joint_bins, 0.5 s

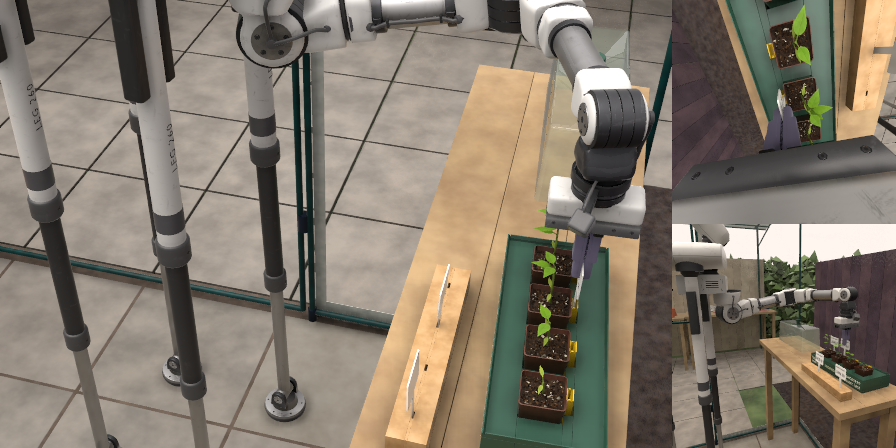R joints -25 100 87 87 81 93 15, 776 -183 138, 0 0 -100, -97 -22 0, 1. Torso joints 634. Base. Camera 891 -1147 958, -33 70 -63, 90 43 0

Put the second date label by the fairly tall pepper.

128 127 129 128 129 127 128 28 128 128 128 128
